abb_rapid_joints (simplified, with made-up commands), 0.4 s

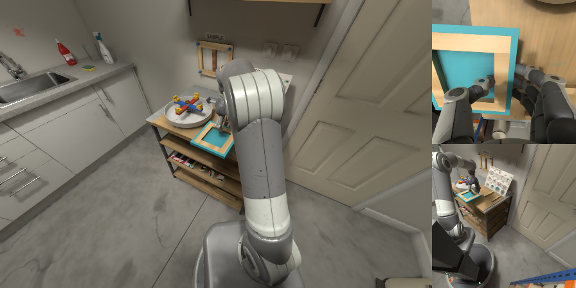R joints -20 27 -22 87 -12 84 7, 630 54 942, -4 3 -100, 82 -57 -5, 34, tips 0 -30 175, 30 28 177, 0 28 178, -30 28 178. Torso joints 612. Base. Camera 19 150 1479, 67 -6 -74, -9 -100 0
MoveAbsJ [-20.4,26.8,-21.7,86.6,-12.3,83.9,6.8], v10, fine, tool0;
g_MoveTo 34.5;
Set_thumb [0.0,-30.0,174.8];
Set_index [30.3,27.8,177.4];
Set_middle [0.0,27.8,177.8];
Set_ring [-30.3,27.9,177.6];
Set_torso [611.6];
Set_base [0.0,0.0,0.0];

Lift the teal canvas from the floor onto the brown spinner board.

MoveAbsJ [-17.0,31.5,-21.0,87.2,-8.4,77.8,4.9], v200, fine, tool0;
g_MoveTo 19.8;
Set_thumb [0.0,-10.3,167.2];
Set_index [30.3,17.8,174.5];
Set_middle [0.0,16.9,175.0];
Set_ring [-30.3,17.1,174.7];
